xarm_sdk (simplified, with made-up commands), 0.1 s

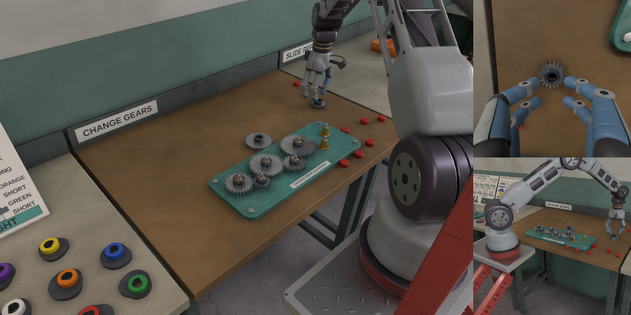R 811 -407 46, 1 0 -100, -22 98 0, 37, tips 19 -26 146, 18 26 146, -18 26 146, -18 -26 146. Base. Camera 169 477 608, 60 -50 -62, -64 -76 0
arm.set_servo_cartesian([810.7, -406.7, 45.6, 180.0, 0.5, -167.6])
arm.set_gripper_position(246)
arm.move_thumb(18.5, -26.1, 146.2)
arm.move_index(18.4, 26.4, 146.3)
arm.move_middle(-18.4, 26.1, 146.2)
arm.move_ring(-18.4, -25.6, 146.2)
base.move(0.0, 0.0, 0.0)

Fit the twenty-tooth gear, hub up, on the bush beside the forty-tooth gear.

arm.set_servo_cartesian([809.7, -406.6, 41.6, 180.0, 0.5, -167.6])
arm.move_thumb(18.5, -26.5, 146.1)
arm.move_index(18.4, 27.0, 146.4)
arm.move_middle(-18.4, 25.7, 146.2)
arm.move_ring(-18.4, -25.9, 146.3)
base.move(0.0, 0.1, 0.0)
